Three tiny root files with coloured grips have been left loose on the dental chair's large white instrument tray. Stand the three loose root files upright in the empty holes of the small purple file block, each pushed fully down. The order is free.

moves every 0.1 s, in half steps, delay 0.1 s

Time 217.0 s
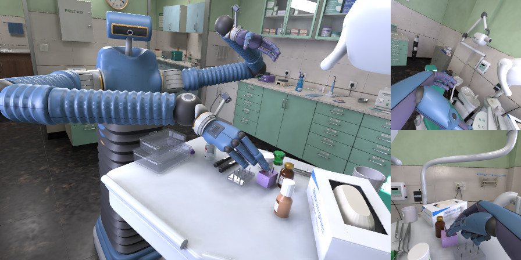C521 R541562372578561488511468406000t517541643i514560642m506533571r490536557e374542395 L560502489517542411403490477116t515527639i523389642m506389642r489388637e591531620

R489486499t498491501m501500503r501497507
R487480500t498489501m501500503r501496508
R480476499i500499501m501500503r501497508
R472472497i500498500m500500503r500499506
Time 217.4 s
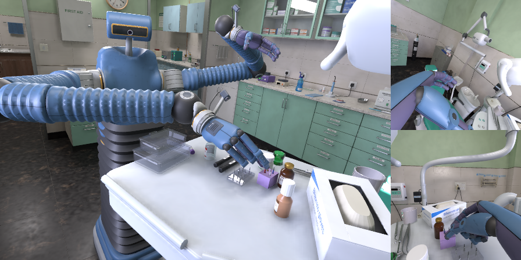C521 R540560371578561488511468406000t516533644i515563642m507532573r491532565e371541395 L560502489517542411403490477116t515527639i523389642m506389642r489388637e591531620

R460466496t498495500i500497500m500503506e470482501
R449460495i500497500m500503506r500500502e459478502
R443454494i500497500e452478503
R446456496i500497500m500501502
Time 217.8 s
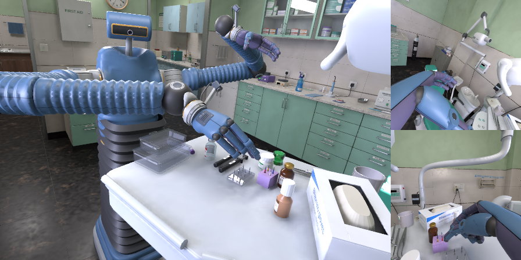C521 R531553370578561488511468406000t516531644i515559642m506532577r491532570e362536396 L560502489517542411403490477116t515527639i523389642m506389642r489388637e591531620

R455464496i500497500m500501502r500500501
R468474497i500497500
R479482498
hold
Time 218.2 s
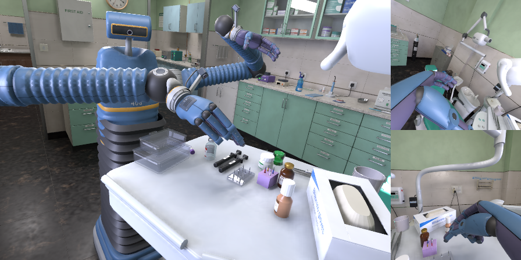C521 R523546369578561488511468406000t516530644i515557642m506532577r492532571e356534396 L560502489517542411403490477116t515527639i523389642m506389642r489388637e591531621

hold
hold
hold
hold
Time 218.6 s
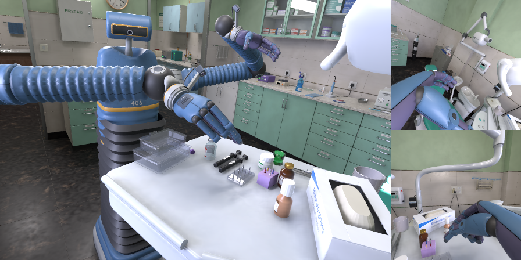C521 R523546369578561488511468406000t516530644i515556642m506532577r492532571e355534396 L561502489517542411403490477116t515527639i523389642m506389642r489388637e591531620

R496496500
hold
hold
hold
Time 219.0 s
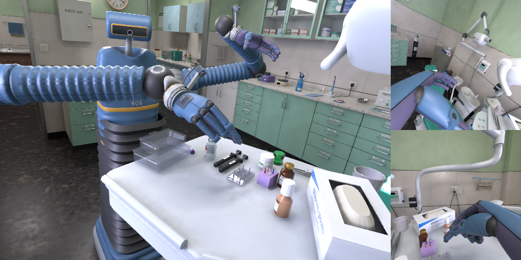C521 R523546369578561488511468406000t516530644i515556642m506532577r492532571e355534396 L560502489517542411403490477116t515527639i523389642m506389642r489388637e591531620

hold
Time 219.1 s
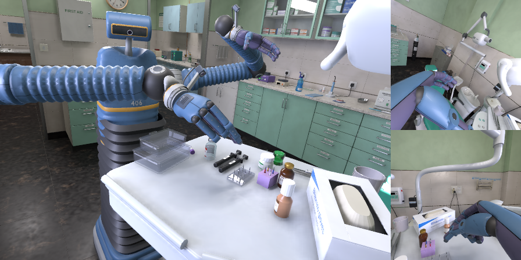C521 R523546369578561488511468406000t516530644i515556642m506532577r492532571e355534396 L560502489517542411403490477116t515527639i523389642m506389642r489388637e591531620

hold
hold
hold
hold
hold
hold
Rm500501503
hold
hold
hold
hold
hold
hold
hold
hold
hold
hold
hold
Rm501502502
hold
Rm500502502
hold
hold
Rt499498499m500501503
hold
hold
Rm500502502
Rt498496500
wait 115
done
